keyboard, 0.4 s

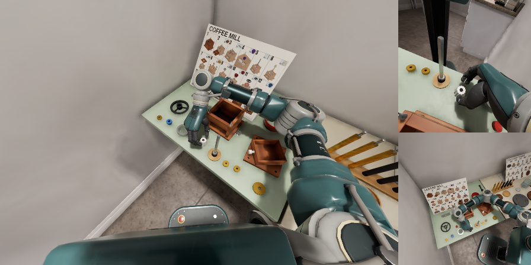R 14 476 279, 27 94 -22, -64 0 -77, 39, tips 15 20 124, 23 74 125, 6 74 125, -10 40 66, -21 39 60. Base. Camera 516, 0 84 54, 100 0 0

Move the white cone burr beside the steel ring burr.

> f15
